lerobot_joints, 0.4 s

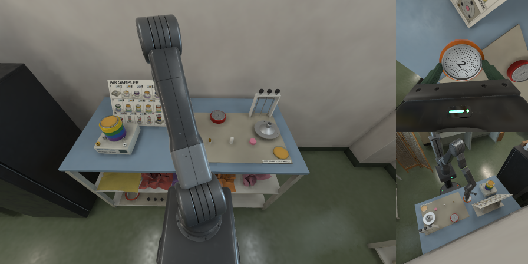R joints -20 52 82 0 45 -35, 582 123 904, 0 -1 -100, 83 -56 0, 96. Torso joints 533. Base. Head 1 49. Camera -90 2 1571, 65 1 -76, 2 -100 0
{"j1.pos": -20.4, "j2.pos": 52.2, "j3.pos": 82.4, "j4.pos": -0.4, "j5.pos": 45.5, "j6.pos": -35.4, "grip.pos": 87, "t1.pos": 533.0, "forward.pos": 0.0, "left.pos": 0.0, "turn_left.pos": 0.0, "pan.pos": 1.0, "tilt.pos": 49.2}

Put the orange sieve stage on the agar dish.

{"j1.pos": -29.8, "j2.pos": 50.0, "j3.pos": 78.9, "j4.pos": 0.2, "j5.pos": 51.0, "j6.pos": -25.9, "grip.pos": 80, "t1.pos": 533.1, "forward.pos": 0.0, "left.pos": 0.0, "turn_left.pos": 0.0, "pan.pos": 0.9, "tilt.pos": 49.2}
